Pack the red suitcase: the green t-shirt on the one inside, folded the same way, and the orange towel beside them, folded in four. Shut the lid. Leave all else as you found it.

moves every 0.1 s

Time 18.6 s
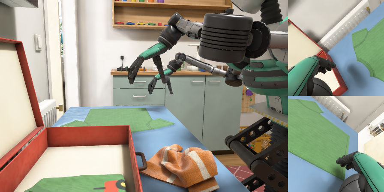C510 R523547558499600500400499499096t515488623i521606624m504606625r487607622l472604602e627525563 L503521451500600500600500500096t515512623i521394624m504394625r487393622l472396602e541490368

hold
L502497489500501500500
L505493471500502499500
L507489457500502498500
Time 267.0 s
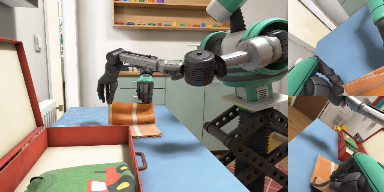C510 R505549502499596471498471404000t513541625i522553627m501553627r487547621l472549610e551522605 L462548494491600498537501407000t517461625i522448626m509446627r487453622l473451610e543508428

R503501486505499500500 L502502485
R503502485506499500500 L502503484502501499500
R503502484506499500500m504485492 L503503484502502499500
R504503484506499500500 L503503483502502499500
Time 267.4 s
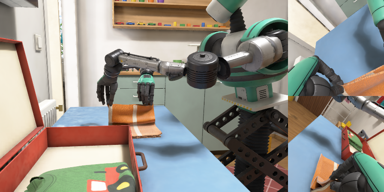C510 R506550496499598479499479402000t513541624i522553627m502553627r487547621l472549610e546522600 L463549488493600500535503406000t517461625i522448626m509446627r487453622l473451610e545510424

R504503484506498500500 L503503483502502499500
R504503484507498500500 L503504483e504501489
R504504484507498500500 L503505482502501499500e503501489
R504505484507498500500 L502506482502502498500
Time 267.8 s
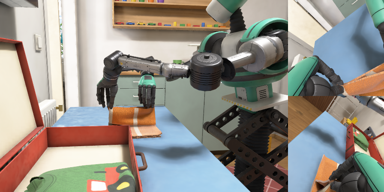C510 R507551490500599488501488401000t513541624i522553627m503553627r487547621l472549610e541522593 L464551481494600502533504406000t517461625i522448626m509446627r487453622l473451610e547511420

R503506484507497500500 L502507482502502498500
R503506484507497500500 L503508482502502499500
R504507484506498500500 L503509482502501499500
R504507484506498501500 L503509483502501499500
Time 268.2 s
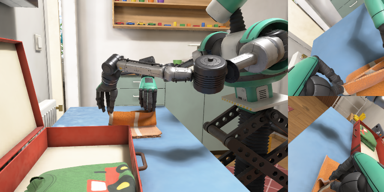C510 R508554484500600497505497400000t513541624i522553626m503553627r487547621l472549610e537522585 L465554474496600505531506405000t517461625i522448626m509446627r487453622l473451610e549513417

R503507485507498501500 L502508484501501499500
R503507485506498500500 L503509484501501499500
R504508485506498500500e492496482 L503509485
R503509485505498500500 L503509486500502500500
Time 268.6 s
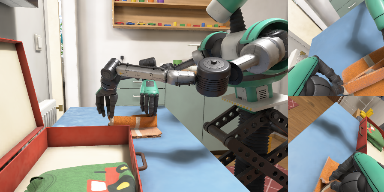C510 R509557479500600505507505400000t512542624i522553626m503554627r487547621l472549610e534521577 L466558468498600507530507405000t517461625i522448626m509446627r487453622l473451610e550515415

R503509486505499501500 L502508487
R503509486504499501500 L502509487
R503509487504499501500 L502509488500501500500
R503508488504499500500 L502508489
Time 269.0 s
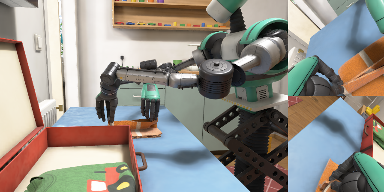C510 R509561474499599512508512401000t512542624i522553626m503554627r487547621l472549610e532521570 L467561463498600507529507404000t517461625i522448626m509446627r487453622l473451610e552516413

R503508489504499500500 L502508491500501500500
R502507490503499500500 L501507492500501500500
R502507491503499501500 L501506493
R502506493 L501504495
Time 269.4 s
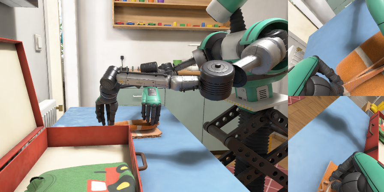C510 R510564470499599516510516402000t511542624i522552626m503554627r487547621l472549610e531521565 L468564460498600507527507404000t517461625i522448626m509446627r487453622l473451610e552517413

L501503497
hold
hold
hold
R501500498 L501501498
